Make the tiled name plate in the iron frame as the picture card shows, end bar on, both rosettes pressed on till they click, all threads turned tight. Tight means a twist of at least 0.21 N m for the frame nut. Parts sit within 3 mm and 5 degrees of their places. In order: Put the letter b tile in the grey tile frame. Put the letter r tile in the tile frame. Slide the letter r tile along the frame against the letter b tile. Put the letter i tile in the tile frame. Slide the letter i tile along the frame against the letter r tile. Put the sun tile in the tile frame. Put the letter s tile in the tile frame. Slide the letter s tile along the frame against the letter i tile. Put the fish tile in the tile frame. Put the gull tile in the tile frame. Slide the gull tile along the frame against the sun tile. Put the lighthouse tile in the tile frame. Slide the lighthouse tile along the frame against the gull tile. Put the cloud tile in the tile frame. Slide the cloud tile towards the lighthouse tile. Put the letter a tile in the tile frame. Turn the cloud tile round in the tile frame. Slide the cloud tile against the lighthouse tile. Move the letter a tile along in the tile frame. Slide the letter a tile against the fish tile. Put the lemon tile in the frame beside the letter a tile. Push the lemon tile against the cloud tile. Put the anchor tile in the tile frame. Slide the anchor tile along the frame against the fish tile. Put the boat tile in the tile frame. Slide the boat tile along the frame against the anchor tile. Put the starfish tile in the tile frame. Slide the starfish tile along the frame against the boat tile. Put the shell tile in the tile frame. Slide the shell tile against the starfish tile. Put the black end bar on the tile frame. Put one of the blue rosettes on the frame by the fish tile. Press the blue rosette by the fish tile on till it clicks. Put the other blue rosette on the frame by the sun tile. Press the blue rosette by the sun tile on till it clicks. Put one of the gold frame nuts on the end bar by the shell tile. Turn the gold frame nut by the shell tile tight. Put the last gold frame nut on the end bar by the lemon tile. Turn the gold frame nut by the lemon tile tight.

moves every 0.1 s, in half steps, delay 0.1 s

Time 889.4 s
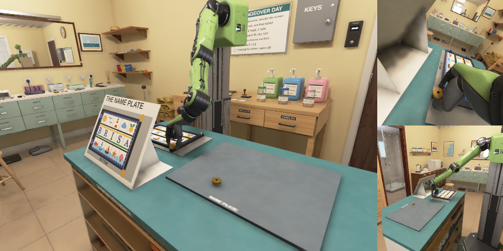C519 R482585433487598486431501573022t515521624i515572625m506544573r490540565e517501483

R494504488541414475500
R496504488536408485500
R500504492526410493500
R504506494518404498500
R504506494512396500500
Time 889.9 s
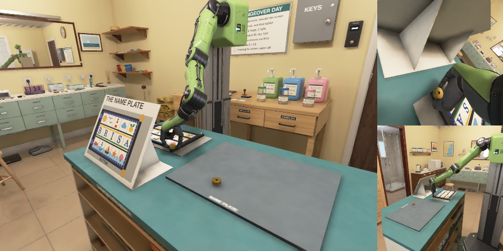C519 R481585432501599515400499510022t515521624i515572625m506544574r490540566e509505490

R506506496510388504500
R510508496512386508500
R512508496510398510500
R512508498508416510500
R510510498504444508500
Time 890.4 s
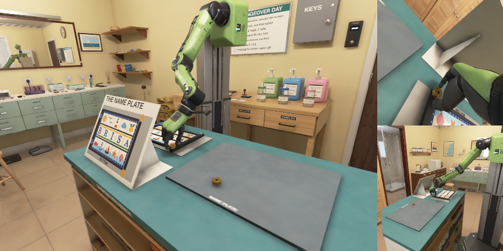C519 R481584432479596518434500425022t515521624i515572625m506544574r490540566e492510510

R506510498502474504500
hold
hold
Rt500504500i499496500
Rt500511500i500489500
